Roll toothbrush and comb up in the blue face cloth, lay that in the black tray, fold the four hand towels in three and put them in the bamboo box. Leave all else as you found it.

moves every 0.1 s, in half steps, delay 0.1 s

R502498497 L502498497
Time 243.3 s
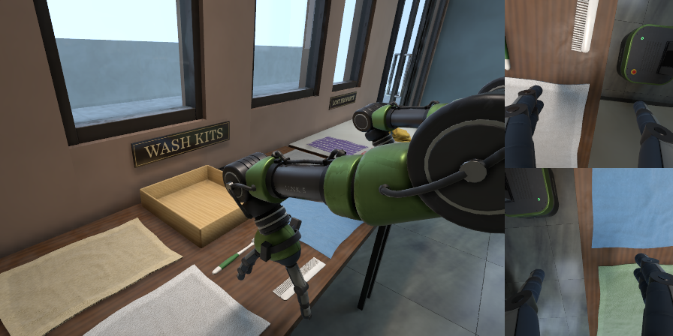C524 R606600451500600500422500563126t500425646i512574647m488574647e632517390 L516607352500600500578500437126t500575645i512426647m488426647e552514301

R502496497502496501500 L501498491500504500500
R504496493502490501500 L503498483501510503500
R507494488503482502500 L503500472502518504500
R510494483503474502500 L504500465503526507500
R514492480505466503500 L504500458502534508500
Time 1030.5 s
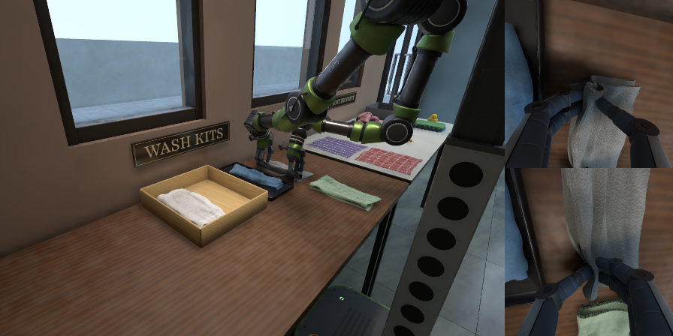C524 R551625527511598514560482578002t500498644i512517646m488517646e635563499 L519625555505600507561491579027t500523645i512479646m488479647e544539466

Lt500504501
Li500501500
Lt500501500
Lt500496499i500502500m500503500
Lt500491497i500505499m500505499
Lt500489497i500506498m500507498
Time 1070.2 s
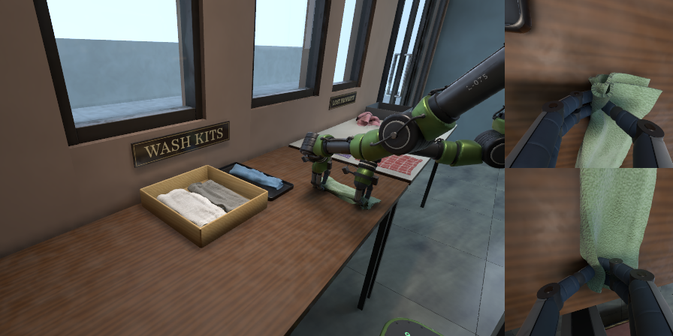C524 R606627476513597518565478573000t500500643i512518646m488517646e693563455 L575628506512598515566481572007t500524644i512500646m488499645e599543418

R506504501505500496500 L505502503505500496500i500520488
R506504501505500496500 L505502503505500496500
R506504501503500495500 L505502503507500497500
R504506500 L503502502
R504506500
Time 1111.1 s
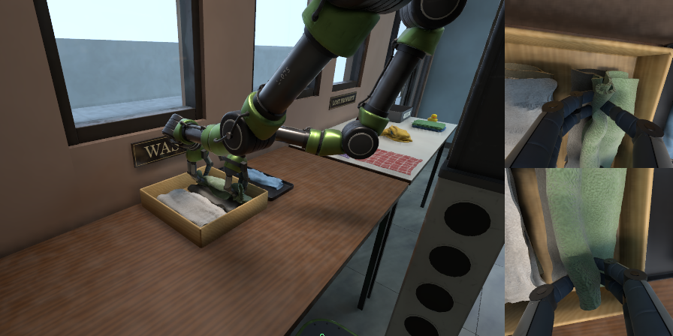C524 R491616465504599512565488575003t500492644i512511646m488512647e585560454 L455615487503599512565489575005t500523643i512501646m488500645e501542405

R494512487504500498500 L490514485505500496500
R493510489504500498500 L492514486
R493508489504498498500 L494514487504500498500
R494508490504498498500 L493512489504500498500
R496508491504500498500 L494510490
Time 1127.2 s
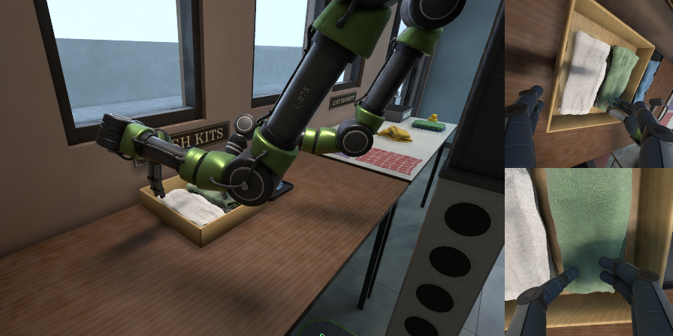C524 R485616464499600501565500576029t500476645i512523646m488523646e581559456 L445588440523590538543456579126t500575645i512427647m488426647e505555375

R503514499
R503514499
R503512499
R503512499
R503512499
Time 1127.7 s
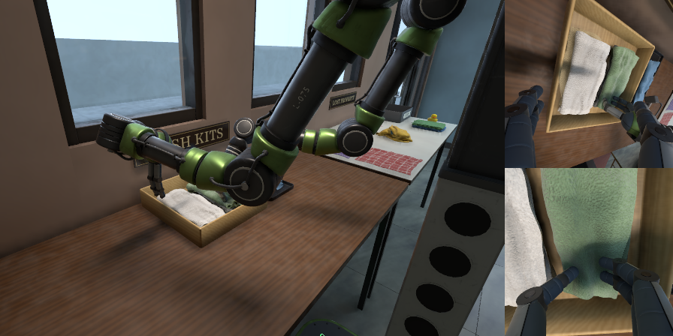C524 R485620464499600501565500576029t500476645i512523646m488523646e581559456 L445588440523590538543456579126t500575645i512427647m488426647e505555375

R503514499
R502514501t500499500
R502514501
R504512500
hold
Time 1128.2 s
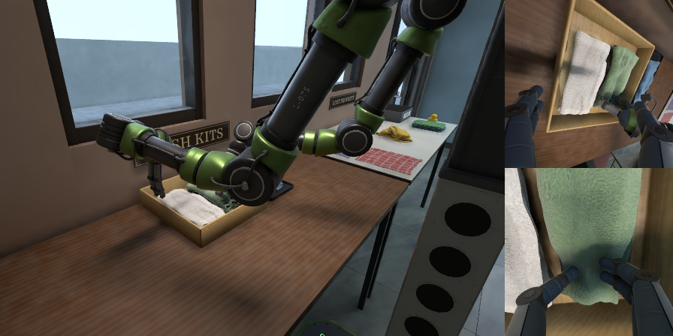C524 R485622464498600501565500576029t500476645i512523646m488523646e581558456 L445588440523590538543456579126t500575645i512427647m488426647e505555375

R503498499t500499501
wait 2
Rt500499501
Ri500501501
Rm500501501
R504496500
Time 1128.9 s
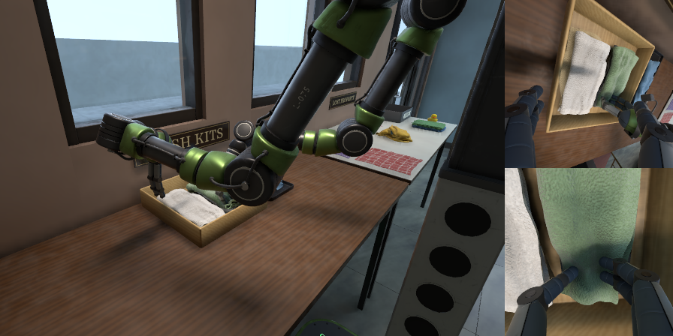C524 R485622464498600501565500576030t500476646i512523647m488523646e581558456 L445588440523590538543456579126t500575645i512427647m488426647e505555375

R504486500t500498500
R504476500
R503468499
R503470499t500500499
R503480499t500501499i500499499m500499499
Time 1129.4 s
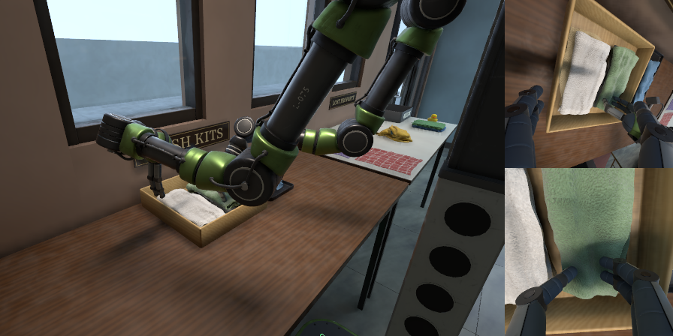C524 R485618464499600501565500576032t500474646i512524647m488524647e581559456 L445588440523590538543456579126t500575645i512427647m488426647e505555375

hold
Rt500501500
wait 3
R503490499t500496500i500504500m500504500
R503484499t500488500i500513500m500513500
R503476499t500480500i500521500m500521500
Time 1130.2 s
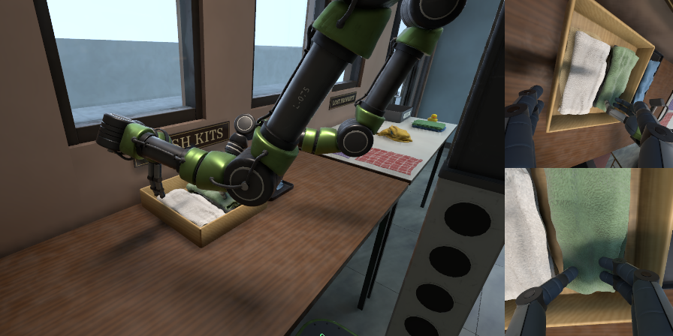C524 R485616464499600501565500576031t500475645i512523646m488523646e582559456 L445588440523590538543456579126t500575645i512427647m488426647e505555375

R504472500t500475500i500526500m500526500
R504468500t500473500i500528500m500528500
R504464500t500473500i500527500m500526500
R504462500t500478501i500525500m500525500
R504460500
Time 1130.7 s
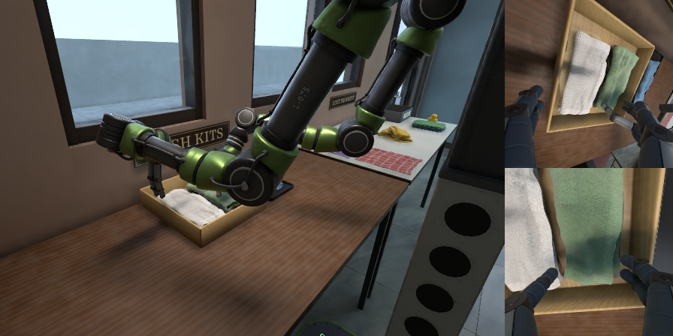C524 R486610464498600501565500576099t500441646i512557647m488557647e582559456 L445588440523590538543456579126t500575645i512427647m488426647e505555375

R505460499t500491499
R507460500
R509460496
R514462497
R515462495
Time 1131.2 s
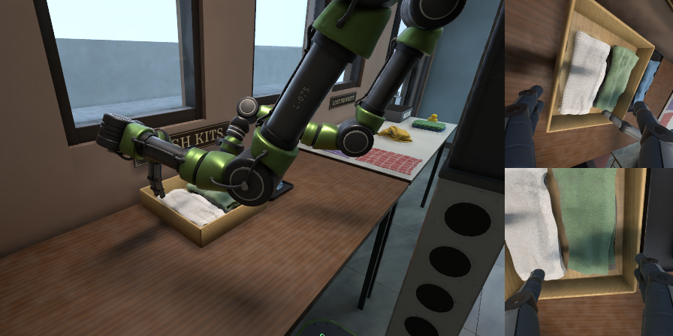C524 R486601464498600501565500576126t500425646i512574647m488574647e582559456 L445588440523590538543456579126t500575645i512427647m488426647e505555375

R517462494
R517462494
R517466494
R517468494
R515470495
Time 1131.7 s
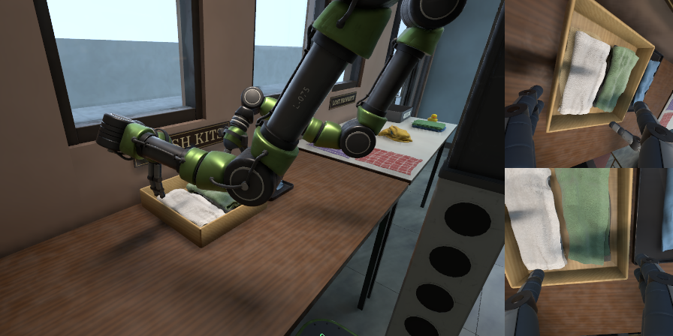C524 R490593463498600501565500576126t500425645i512574647m488574647e583559455 L445588440523590538543456579126t500575645i512427647m488426647e505555375

R514474497
R512480496
R508486498
hold
hold
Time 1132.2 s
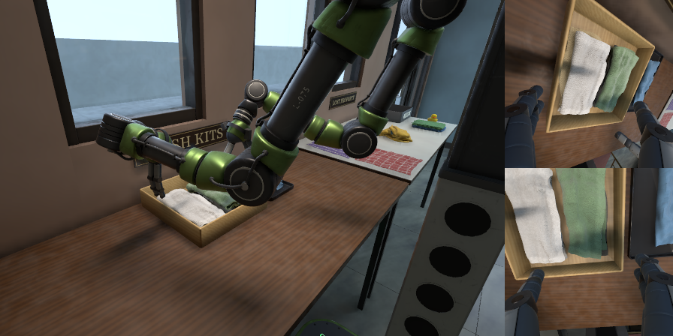C524 R492588462498600501565500576126t500425645i512574647m488574647e584559455 L445588440523590538543456579126t500575645i512427647m488426647e505555375

hold
hold
B494500500
B483500500
B471500500
B460500500
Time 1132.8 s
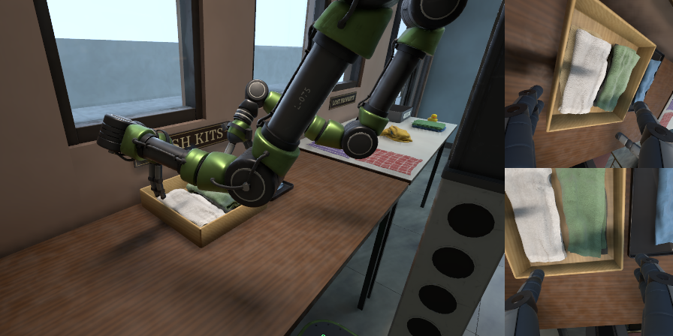C524 R493589461499600501565500576126t500425645i512574647m488574647e586559453 L446589439524590537543456579126t500575645i512427647m488426647e508555373

B451500500
B443500500
B438500500
B435500500
B435500501
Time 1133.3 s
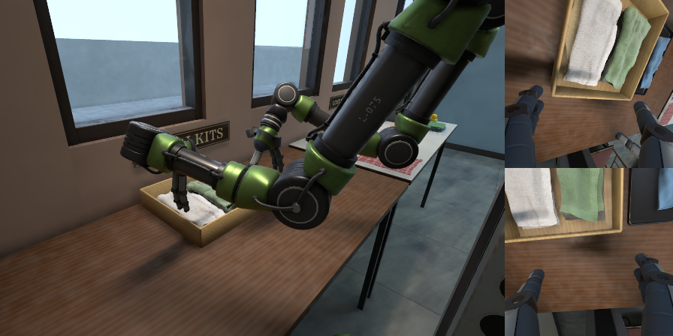C524 R518588441499600501565500576126t500425645i512574647m488574647e613559432 L471588419523590538543456579126t500575645i512427647m488426647e535555352

B436500501
B440500500
B445500500
B453500500
B463500500
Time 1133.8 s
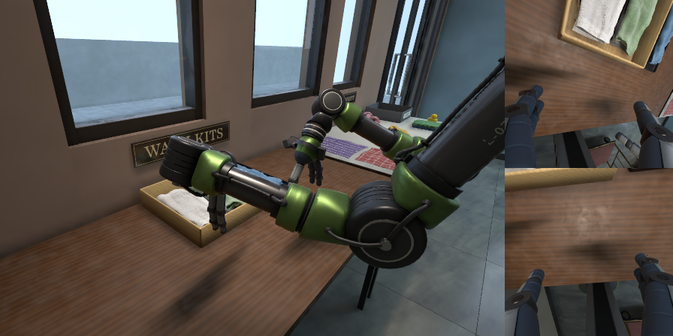C524 R542588422498600501565500576126t500425645i512574647m488574647e633559415 L495588400523590538543456579126t500575645i512427647m488426647e555555336

B474500500
R498502503 B485500500
hold
hold
hold
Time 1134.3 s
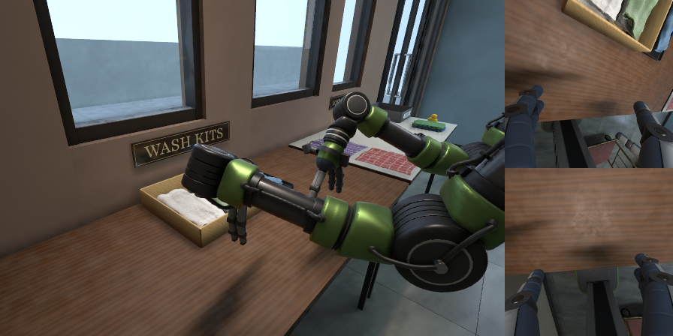C524 R551588414498600501565500576126t500425645i512574647m488574647e643559408 L504588392523590538543456579126t500575645i512427647m488426647e564555328

hold
hold
hold
hold
hold
